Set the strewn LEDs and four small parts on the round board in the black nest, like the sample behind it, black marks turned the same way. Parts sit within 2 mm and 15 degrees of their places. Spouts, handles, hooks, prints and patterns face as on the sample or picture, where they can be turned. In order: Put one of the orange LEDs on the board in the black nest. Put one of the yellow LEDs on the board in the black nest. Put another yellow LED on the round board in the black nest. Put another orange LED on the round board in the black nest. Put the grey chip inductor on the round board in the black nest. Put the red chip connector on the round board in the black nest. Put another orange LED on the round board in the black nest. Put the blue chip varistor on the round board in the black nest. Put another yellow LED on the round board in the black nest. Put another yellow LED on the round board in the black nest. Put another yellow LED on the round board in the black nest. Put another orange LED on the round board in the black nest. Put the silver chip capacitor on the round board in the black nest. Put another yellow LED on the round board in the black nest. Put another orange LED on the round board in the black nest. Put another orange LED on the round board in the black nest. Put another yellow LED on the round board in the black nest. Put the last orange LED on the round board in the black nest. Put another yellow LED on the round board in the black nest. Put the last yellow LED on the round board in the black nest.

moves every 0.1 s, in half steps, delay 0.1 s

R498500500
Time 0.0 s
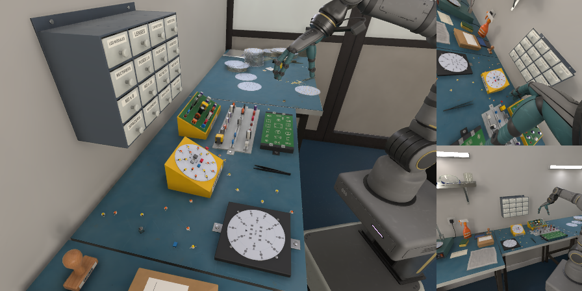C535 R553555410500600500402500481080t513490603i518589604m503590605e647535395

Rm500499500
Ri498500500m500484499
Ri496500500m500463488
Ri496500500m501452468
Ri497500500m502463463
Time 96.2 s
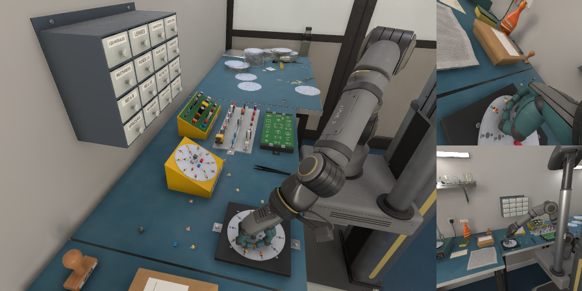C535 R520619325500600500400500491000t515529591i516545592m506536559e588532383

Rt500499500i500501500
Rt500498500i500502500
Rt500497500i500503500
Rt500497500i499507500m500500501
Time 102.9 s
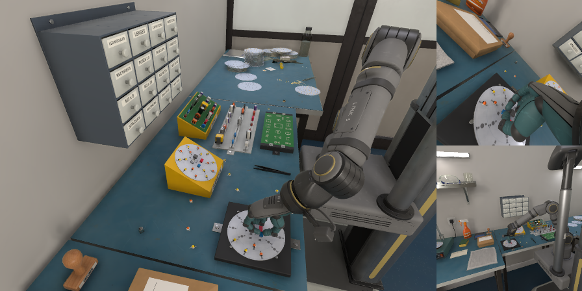C535 R524616330500600500404500527000t515528591i516545592m505537558e590532383

hold
hold
R500506503500508500500
R500512503500514500500
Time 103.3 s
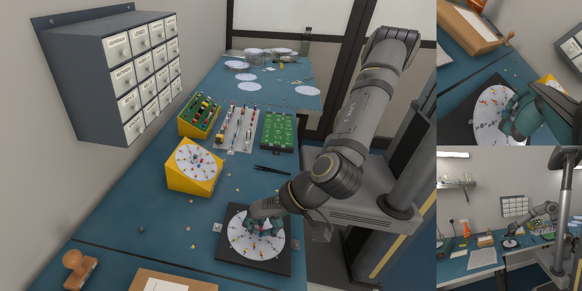C535 R524616331500600500404500528000t515528591i516545592m505537558e590532382

R500514503500514500500
R498512501
hold
hold
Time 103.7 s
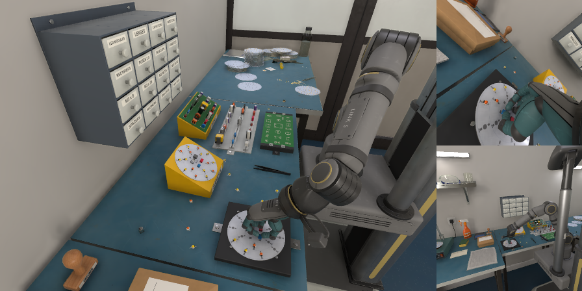C535 R524618331500600500406500534000t515528591i516545592m505537558e589533381

R500500503
hold
hold
hold
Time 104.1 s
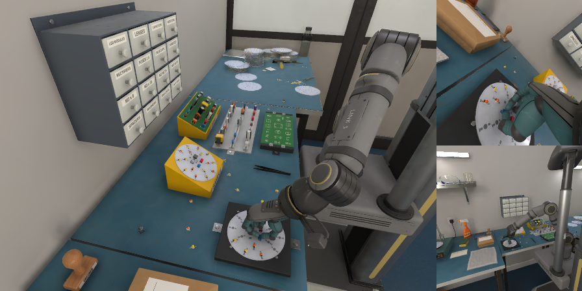C535 R524619331500600500406500534000t515528591i516545592m505537558e589533380

hold
Rt501502499i500499499
Rt500499500i500499500
Ri500501500
Rt500498500i500502500
Rt500496500i500506500m500500501
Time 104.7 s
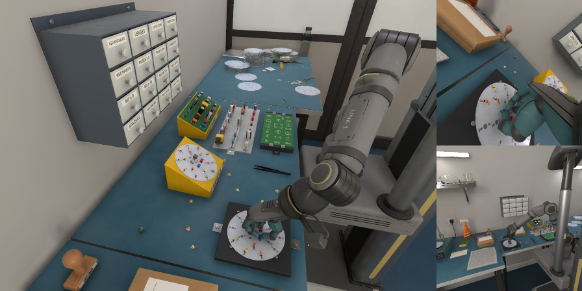C535 R524619331500600500406500534000t515528591i516545592m505537558e589533380

Rt499492500i498512499m500500502
Rt499494501m500500503
Rt500498500m500500503
hold
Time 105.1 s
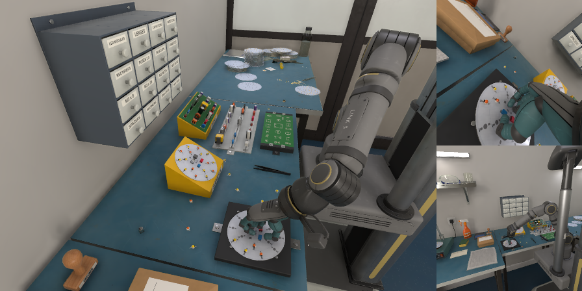C535 R524619331500600500406500534012t514521591i515556591m505536560e589533380

hold
R498496501m500500501
R498492501
R497484510
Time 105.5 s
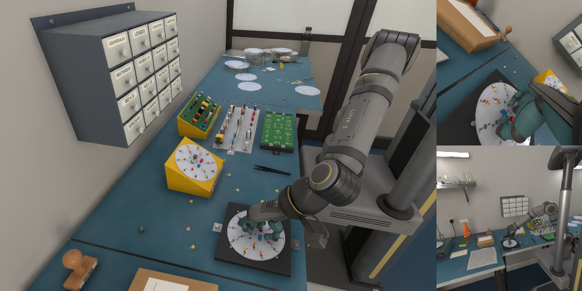C535 R524618331500600500406500534012t515522591i514557591m505536562e589533380

R497478522500498500500
R491474547500496500500
R484474572500494500500
R476476598500492500500
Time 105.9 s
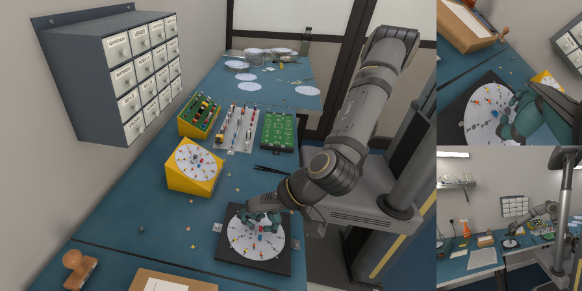C535 R523615337500600500405500532012t515522591i514557591m505536562e591530386

R472476616500490500500
R469476628500488500500
R468478634500488500500
R470482636500488500500
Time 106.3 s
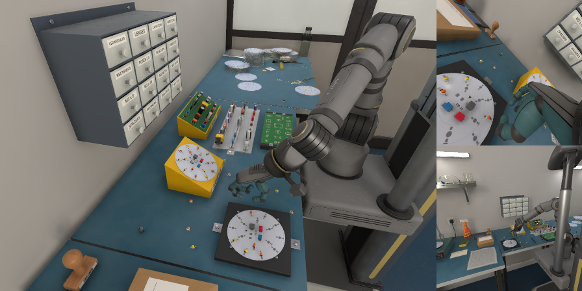C535 R518611357500600500403500526012t515522591i514557591m505536562e595526399

R468484634500488500500
R468488634500488500500
R468492634500488500500
R470504633500490500500
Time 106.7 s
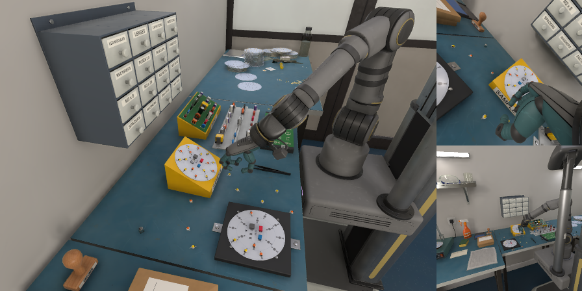C535 R513609379500600500402500519012t515522591i514557591m505536562e601525409

R472522629500490500500
R474542612502490499500
R479552588
R483550558501496502500
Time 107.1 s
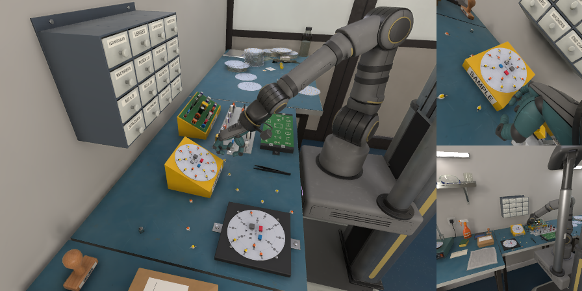C535 R508614398501600500401501513012t515522591i514557591m505536562e600525410

R488540534501498502500
R490526517
R493516508
hold
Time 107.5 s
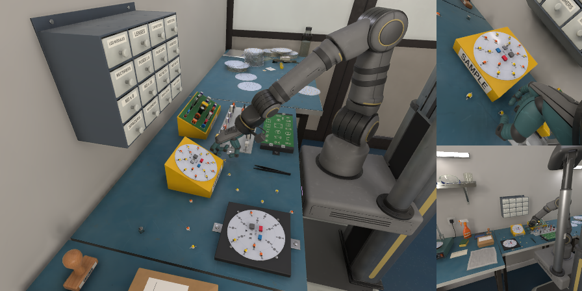C535 R507620403500600500401500512012t515522591i514557591m505536562e595525407

hold
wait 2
R497508500t500505500i500496501
R496514498
R496518498i501495500
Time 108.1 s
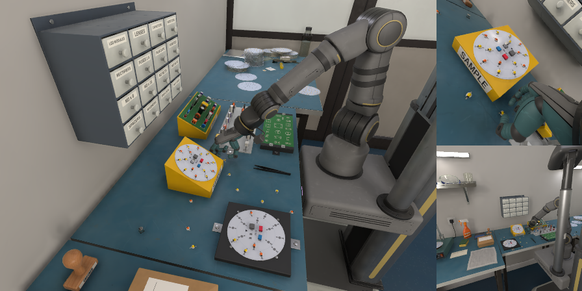C535 R506621402500600500401500513007t515525591i514555592m505536562e594526406

R497516500i501494500
Ri501494500
R500506503t500501500i500495500
Rt500502500i500494500
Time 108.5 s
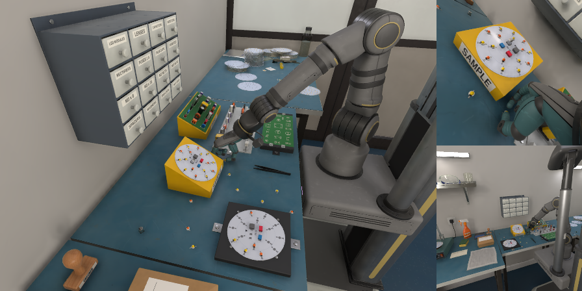C535 R506623402500600500401500512002t515527591i515549592m505536562e593526405

Rt500502500i500494500
Rt500503500
Rt500504500i501496499
Rt500501499i500498499
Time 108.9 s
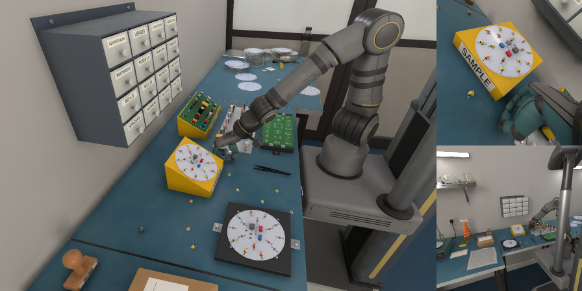C535 R506623402500600500401500513000t515529591i516545593m505536562e593526405

Rt500501498i500497498m500500498
hold
R500500500m500500497
R500490500i500498499
R500478500i500499499
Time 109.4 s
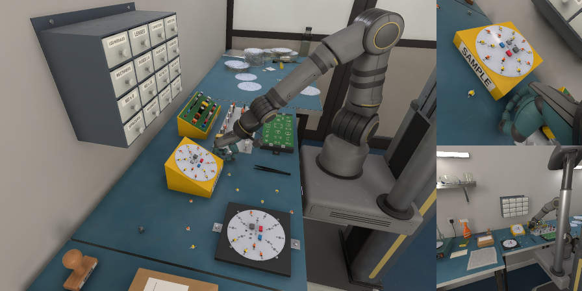C535 R506623402500600500401500513000t514528590i516544592m505536560e593526405

R498462501
R499448498t501502500
R501432482
R506424458500498500500
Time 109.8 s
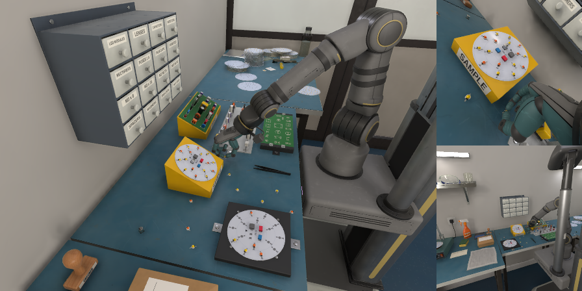C535 R506617402500600500401500513000t515528590i516544592m505536559e597525409

R514432422499496498500
R522450393500492500500
R532474373500492500500
R540492367500492500500
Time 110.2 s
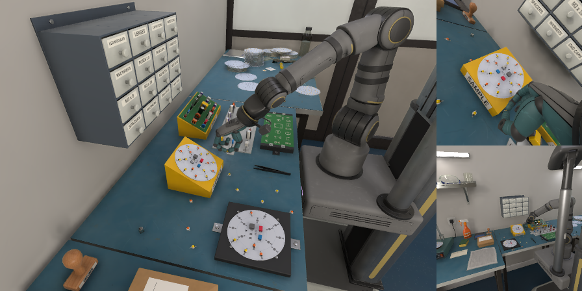C535 R509606389500600500400500510000t515529591i516544592m505536559e602525411

R544504366500490500500
R547510367499490498500
R550514367499490498500
R550516367499492498500
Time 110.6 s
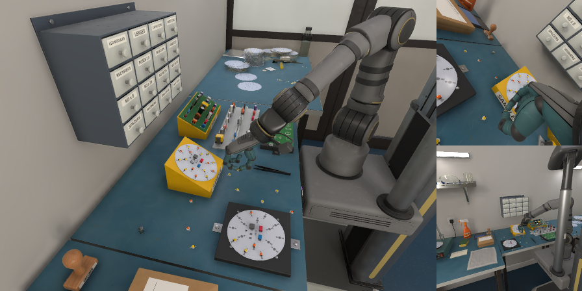C535 R516607366500600501400500505000t515529591i516544592m505536559e600525406

R548518368498492501500t500502499i500499500
R548520368498490501500
R548524368498490501500
R547524372499490498500i500498499e479516428
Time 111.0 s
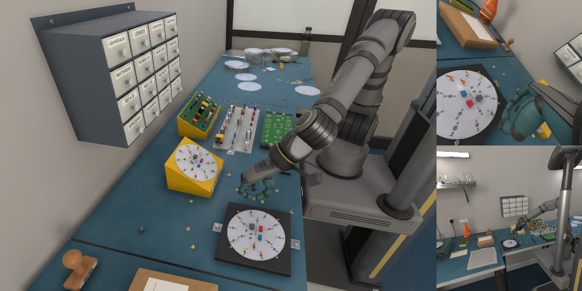C535 R524610344500600500400500500000t515529591i516545592m505536559e596526398

R540524390499492498500
R531522412
R515520446498496501500
R502520473
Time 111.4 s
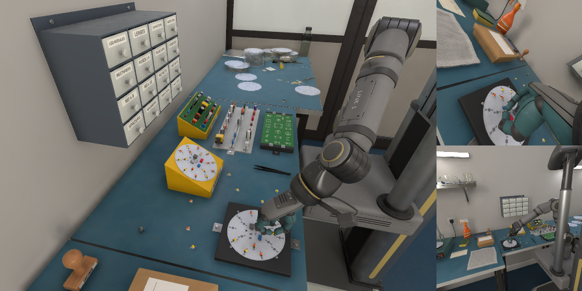C535 R531614326500600500400500496000t515529591i516545592m505536559e593529387

R495514494
R494508502
hold
hold
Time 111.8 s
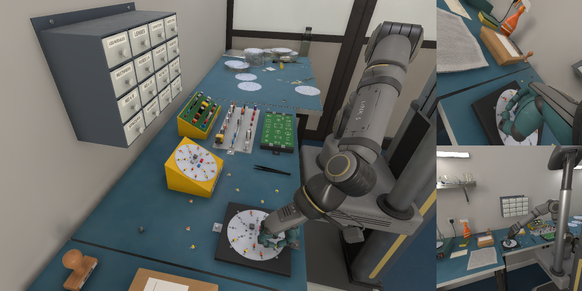C535 R531617323500600500400500495000t515529591i516545592m505536559e592530385

R500500503
R500500503
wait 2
R500506503500494500500
R501512502500490500500
R501514502500490500500
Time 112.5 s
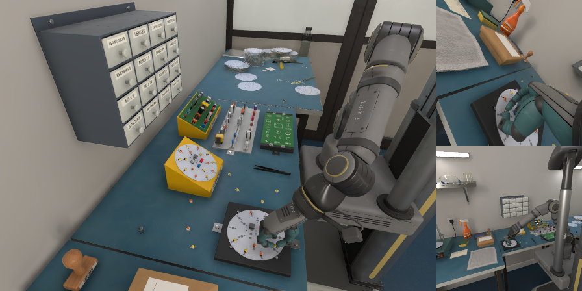C535 R531617324500600500400500493000t515529591i516545592m505536559e592530385

R500512503
hold
R500504503
hold
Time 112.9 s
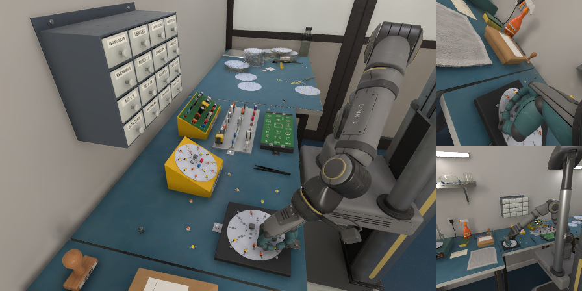C535 R531619324500600500401500490000t515529591i516545592m505536559e592530385

hold
hold
hold
Rt500501500i500499500
Rt500499500i500501500
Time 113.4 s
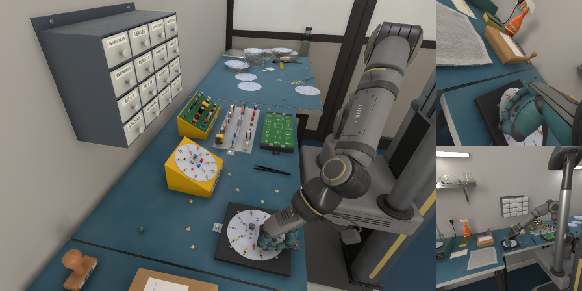C535 R531620324500600500401500490000t515529591i516545592m505536559e592530385

Rt500498500i500502500
Rt500497500i500503500
Rt500493501i499509500m500500501
Rt499492501i498511500m500500502
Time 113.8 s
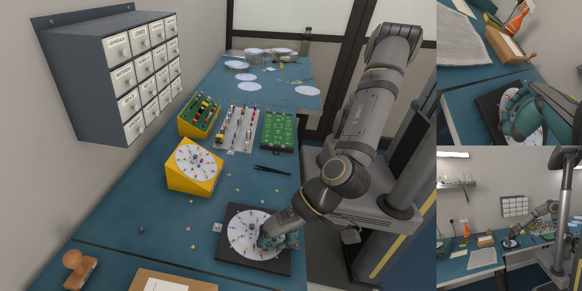C535 R531619324500600500401500490002t515527591i516547592m505536559e592530385

Rt500496500
Rm500500502
Rt500501499m500500502
R500498503
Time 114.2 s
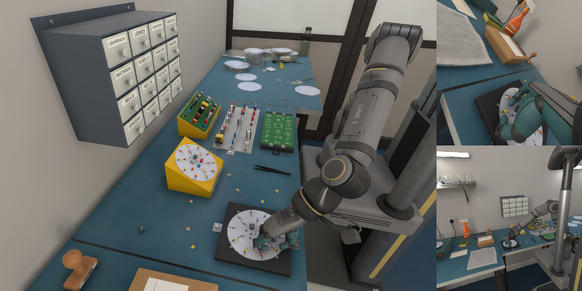C535 R531619324500600500401500490012t515522591i514557592m505536562e592530385

R500492503
R498484504
R494478505500494500500
R487476510500488500500
R475482516500478500500
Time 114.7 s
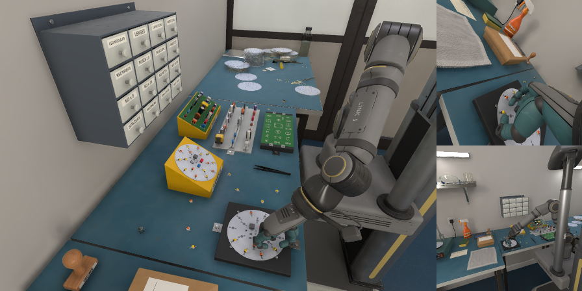C535 R530617324500600500401500488012t515522590i514557592m505536562e593529387

R465488526500470500500
R455492534499462498500
R450492540499456498500
R445494547499454498500
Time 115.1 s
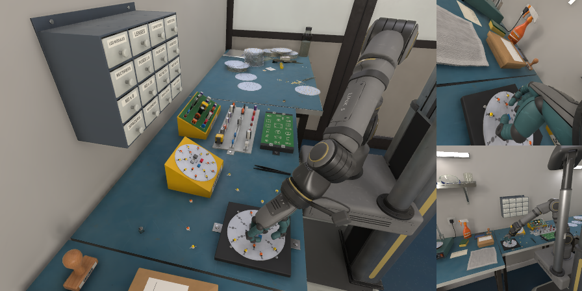C535 R525615328500600500404500471012t515522590i514557592m505536562e591528391

R444494552500452500500
R445496559500452500500
R449496569501450502500
R455498577500450500500
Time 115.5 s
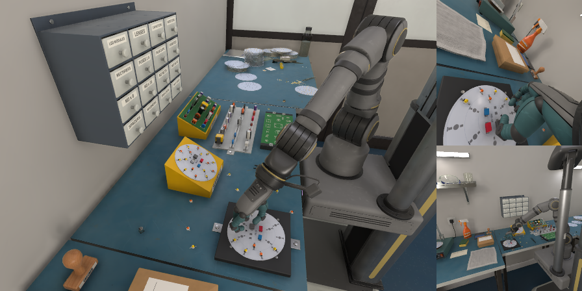C535 R516615336501600500415501447012t515522590i514557592m505536562e588528397

R463498583500452500500
R471500587498452501500
R479500591498452501500
R486500591498450501500
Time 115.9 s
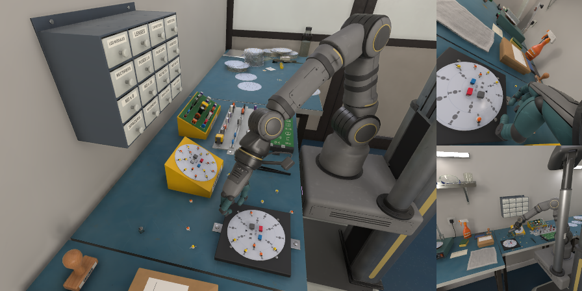C535 R510615350501600501433501425012t515522590i514557592m505536562e584528405

R491502592498450501500
R496504588500450500500
R501506587500452500500
R503508583500452500500
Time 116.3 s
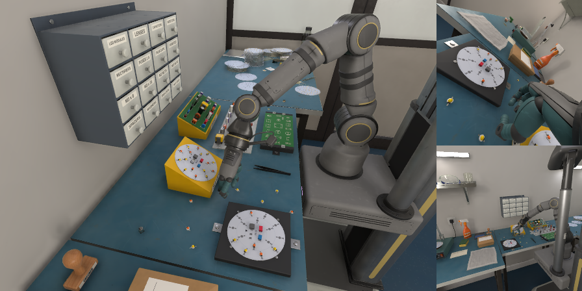C535 R509615364500600500457500410012t515522590i514557592m505536562e581529411

R504508582500452500500
R505508579500452500500
R505510574502454499500
R504512562502460499500
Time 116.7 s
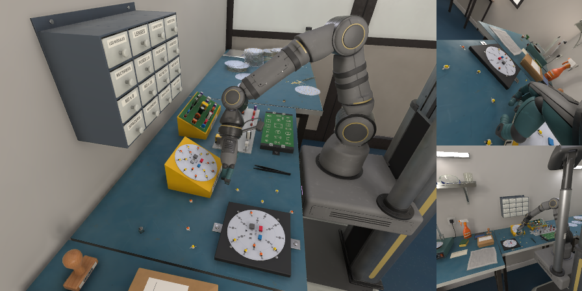C535 R509616378500600500484500401012t515522590i514557592m505536562e577531416

R501512547500468500500
R498512527500478500500
R496514511500488500500
R496512501
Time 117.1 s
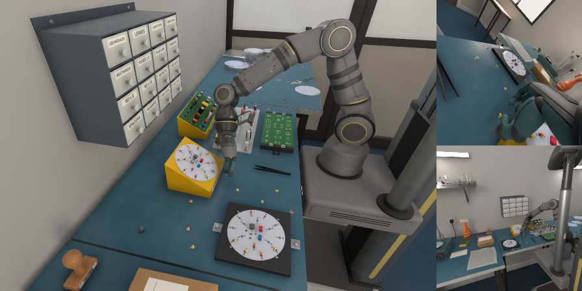C535 R509619385500600500502500400012t515522590i514557592m505536562e573533419

R496510498500498500500
hold
hold
hold
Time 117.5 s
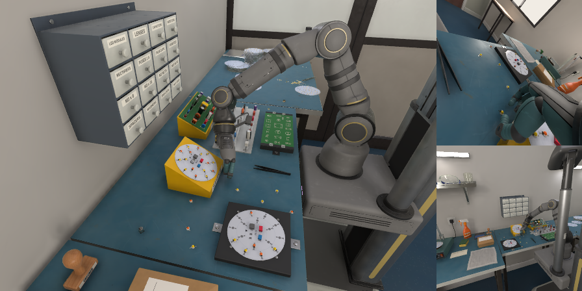C535 R509620385500600500503500400012t515522590i514557592m505536562e572534419

R502506499t500503500i500496499
R504512499t500505500i501494499
R504516499
R503516500i501495500
Ri500495500
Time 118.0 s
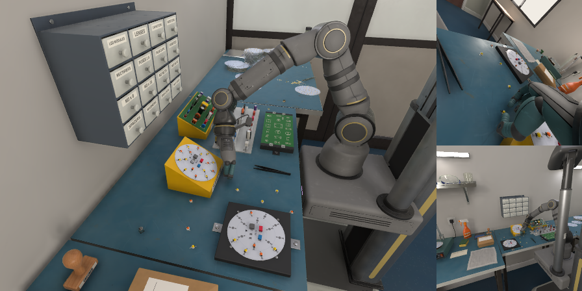C535 R509622385500600500503500400005t515526590i515552591m505536562e572535419

Rt500501500i500495500
R500500500t500502500i500495500
Rt500502500i501495500
Rt500504500i501495500
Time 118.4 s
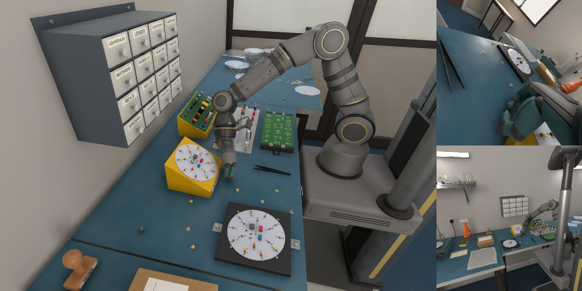C535 R510623385500600500503500400001t515528591i515547592m505536562e571535419

Rt500504500
Rt500500499i500499499
Rt500502498i500498498m500500498
hold
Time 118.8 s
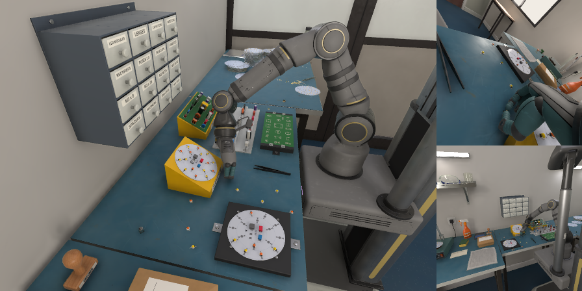C535 R510623384500600500503500400000t514529591i516545592m505536562e571535419

Rt501503499i501497499m500500497
R501490502
R500482500i500497499
R503474490500504500500i500498499
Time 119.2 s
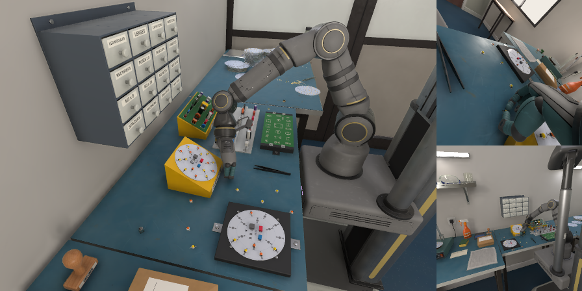C535 R510623385500600500503500400000t515529591i517544592m505536559e572534419

R505472476500510500500
R512474456500520500500t500502499
R516478435500530500500
R520480417500538500500
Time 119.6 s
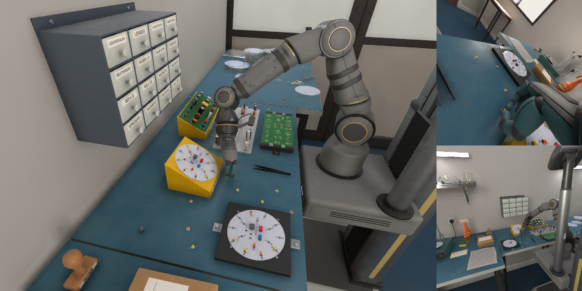C535 R511618380500600500496500400000t515529591i516544592m505536559e576532416

R523482405500542500500
R526482398500546500500
R527486397499546498500
R528488394499548498500
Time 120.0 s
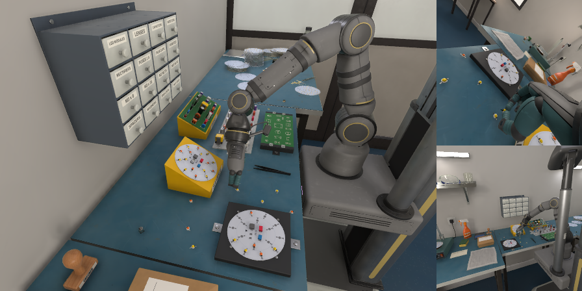C535 R515615364500600501472501404000t515529591i516544592m505536559e584528409

R528490394498546501500
R532494393498546501500
R536496395500546500500
R542500403500546500500
